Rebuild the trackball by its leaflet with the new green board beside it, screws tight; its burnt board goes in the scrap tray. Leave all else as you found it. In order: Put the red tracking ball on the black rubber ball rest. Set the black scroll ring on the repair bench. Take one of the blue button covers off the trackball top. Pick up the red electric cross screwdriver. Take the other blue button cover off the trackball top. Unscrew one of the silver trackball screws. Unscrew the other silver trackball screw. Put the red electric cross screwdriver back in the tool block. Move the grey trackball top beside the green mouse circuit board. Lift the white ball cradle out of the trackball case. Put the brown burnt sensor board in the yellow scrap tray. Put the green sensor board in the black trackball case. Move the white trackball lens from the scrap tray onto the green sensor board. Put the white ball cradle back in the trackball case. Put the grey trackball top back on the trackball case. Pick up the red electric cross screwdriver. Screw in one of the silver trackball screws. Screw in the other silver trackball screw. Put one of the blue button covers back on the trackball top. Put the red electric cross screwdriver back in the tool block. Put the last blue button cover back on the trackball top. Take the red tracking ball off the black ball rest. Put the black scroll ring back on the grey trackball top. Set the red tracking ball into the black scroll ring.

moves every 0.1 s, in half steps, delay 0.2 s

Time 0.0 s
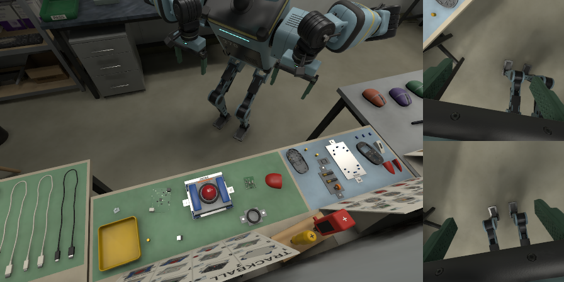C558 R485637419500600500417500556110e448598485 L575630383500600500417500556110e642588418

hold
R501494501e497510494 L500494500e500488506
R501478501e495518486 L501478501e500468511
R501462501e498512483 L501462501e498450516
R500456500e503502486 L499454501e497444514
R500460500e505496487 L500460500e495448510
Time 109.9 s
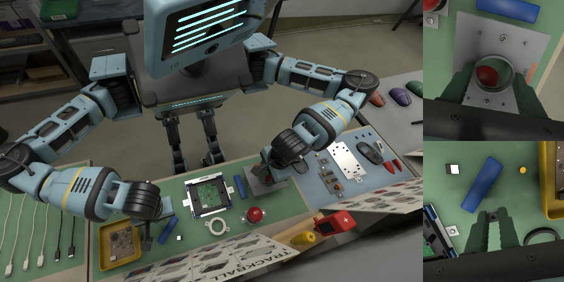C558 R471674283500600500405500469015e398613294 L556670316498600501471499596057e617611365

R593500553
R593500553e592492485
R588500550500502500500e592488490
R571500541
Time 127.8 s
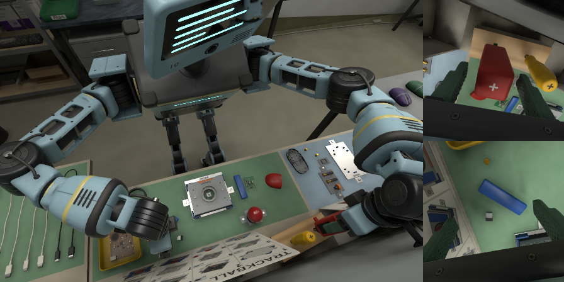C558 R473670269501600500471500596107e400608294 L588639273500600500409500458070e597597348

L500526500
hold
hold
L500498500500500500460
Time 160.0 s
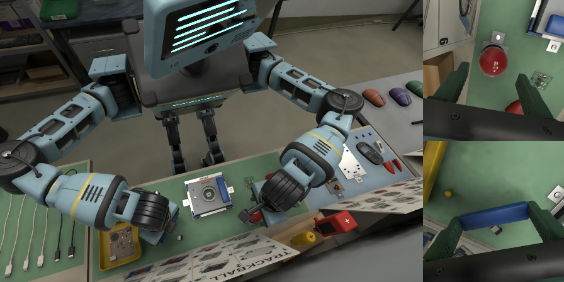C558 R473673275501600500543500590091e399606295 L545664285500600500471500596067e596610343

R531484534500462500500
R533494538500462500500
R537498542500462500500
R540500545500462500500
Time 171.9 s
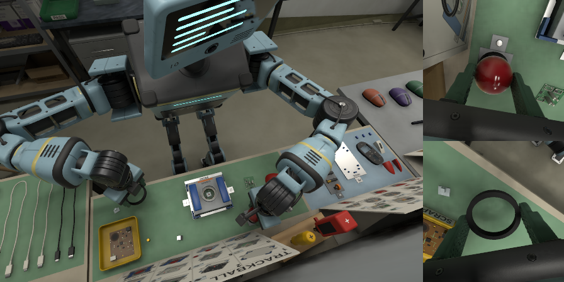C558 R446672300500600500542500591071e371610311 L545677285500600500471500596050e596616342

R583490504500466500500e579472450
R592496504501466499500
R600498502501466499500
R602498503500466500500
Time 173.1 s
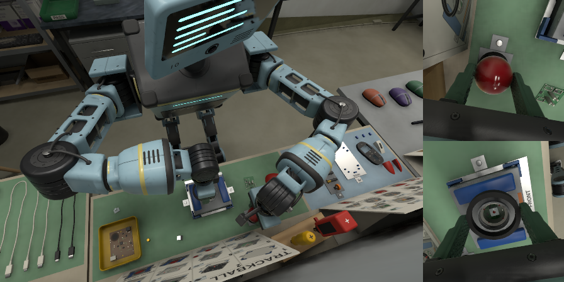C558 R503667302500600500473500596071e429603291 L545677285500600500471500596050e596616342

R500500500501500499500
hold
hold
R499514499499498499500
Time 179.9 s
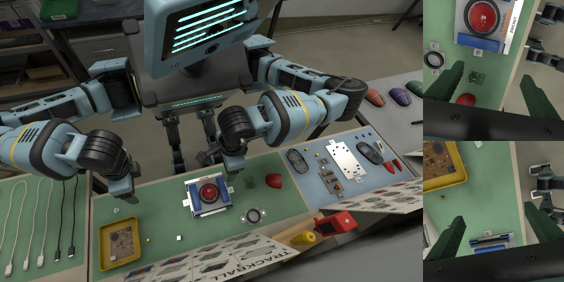C558 R449650298501600500470501596084e373604311 L522646318500600500472500596080e596597348

L523498525
hold
hold
hold
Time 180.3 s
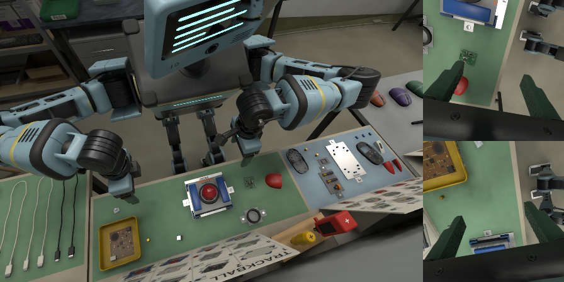C558 R449650298501600500470501596084e373604311 L530645327500600500472500596080e603597353

hold
hold
hold
hold
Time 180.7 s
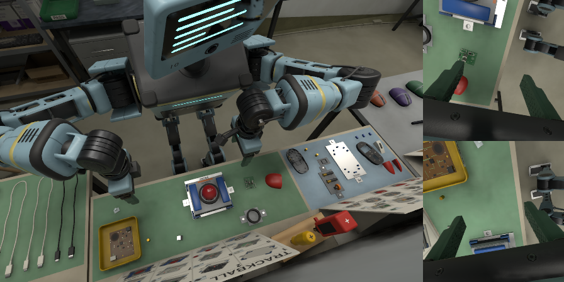C558 R449650298501600500470501596084e373604311 L530645326500600500472500596080e602597353

hold
hold
hold
hold
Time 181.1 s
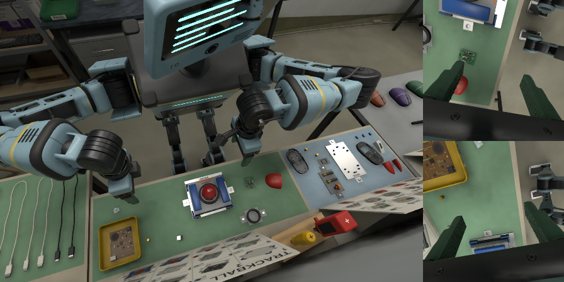C558 R449650298501600500470501596084e373604311 L530645326500600500472499596080e602597353

hold
hold
hold
hold
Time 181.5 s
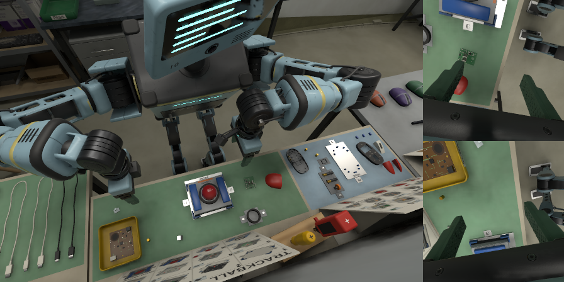C558 R449650298501600500470501596084e373604311 L530645326500600500472499596080e602597353

done
